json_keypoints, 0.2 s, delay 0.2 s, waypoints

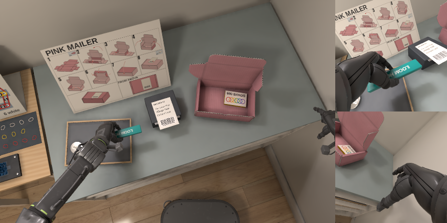R 482 -334 974, 17 1 -99, 98 7 17, 61, tips 13 -11 103, 13 89 104, 5 37 62, -9 33 56, -18 33 50. L 454 357 923, 6 -40 -91, -96 -28 6, 15, tips 13 -21 104, 13 -58 105, 5 -38 53, -9 -36 47, -18 -35 43. Base. Camera 236 188 1888, 30 0 -95, 0 -100 0
{"right": {"points": [461.7, -335.5, 1092.0, 442.4, -336.8, 966.9, 521.7, -331.4, 980.6], "thumb": [12.6, -10.6, 103.2], "index": [12.7, 88.9, 103.8], "middle": [5.2, 36.5, 62.4], "ring": [-8.6, 33.4, 55.8], "little": [-18.0, 33.0, 50.2]}, "left": {"points": [447.4, 405.2, 1032.8, 437.4, 352.0, 924.3, 470.6, 361.7, 922.0], "thumb": [12.6, -20.7, 104.4], "index": [12.9, -58.2, 105.0], "middle": [5.2, -37.8, 53.0], "ring": [-8.6, -35.8, 46.7], "little": [-18.2, -34.8, 42.7]}, "base": [0.0, 0.0, 0.000]}

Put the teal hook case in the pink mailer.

{"right": {"points": [461.4, -336.4, 1091.9, 442.1, -336.2, 966.6, 522.4, -331.4, 980.9], "thumb": [12.0, -10.3, 102.9], "index": [12.6, 89.1, 104.2], "middle": [5.5, 36.5, 61.6], "ring": [-8.3, 33.9, 55.7], "little": [-18.0, 32.5, 50.0]}, "left": {"points": [487.2, 350.4, 1032.7, 480.0, 298.6, 924.2, 499.5, 303.0, 922.6], "thumb": [13.7, -34.2, 101.2], "index": [14.7, -44.4, 101.1], "ring": [-8.0, -34.3, 48.1], "little": [-17.6, -33.8, 43.6]}, "base": [0.1, 0.0, 0.000]}
